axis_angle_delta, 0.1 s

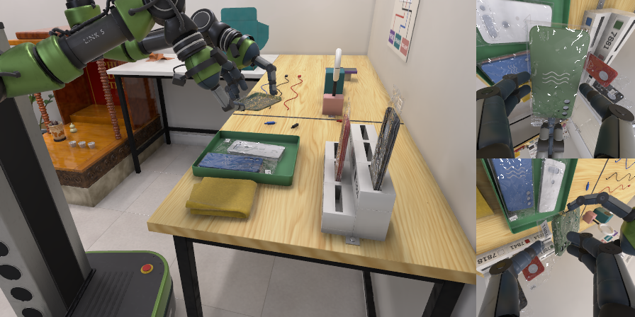R 546 -57 1004, 54 49 -68, -5 83 55, 34, tips 0 -26 145, 12 25 146, -12 25 146. L 586 22 976, 30 -50 -81, 84 -27 47, 76, tips 0 46 145, 12 -47 147, -12 -47 147. Base. Camera 568 -723 1203, -4 88 -47, 100 2 -4

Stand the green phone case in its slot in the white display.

right position: 0.0 0.0 0.0; gripper: 3.1; thumb: 0.0 0.4 0.0; index: 0.0 -0.4 0.0; middle: 0.0 -0.4 0.0
left position: 0.0 0.0 0.0; gripper: 6.2; thumb: 0.0 -0.7 0.0; index: 0.0 0.6 0.0; middle: 0.0 0.7 0.0
base: 0.0 0.0 0.0
